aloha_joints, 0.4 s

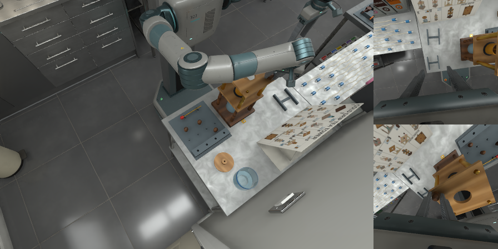R joints 111 12 -92 80 -52 88 -66, 562 65 1150, -24 25 -94, -71 -71 0, 28. L joints 120 57 -90 117 -64 105 -117, 472 310 1165, 0 0 -100, 0 -100 0, 73. Torso joints 684. Base. Camera 805 -566 1901, -31 23 -92, 56 83 2
[2.089, 0.999, -1.573, 2.039, -1.117, 1.824, -2.043, 0.57, 1.929, 0.215, -1.597, 1.397, -0.916, 1.531, -1.153, 0.22, 0.684, 0.000, 0.000, 0.000]

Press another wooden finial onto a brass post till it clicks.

[2.091, 1.000, -1.572, 2.041, -1.115, 1.825, -2.041, 0.57, 1.933, 0.213, -1.597, 1.399, -0.917, 1.534, -1.148, 0.32, 0.684, 0.000, 0.000, 0.000]
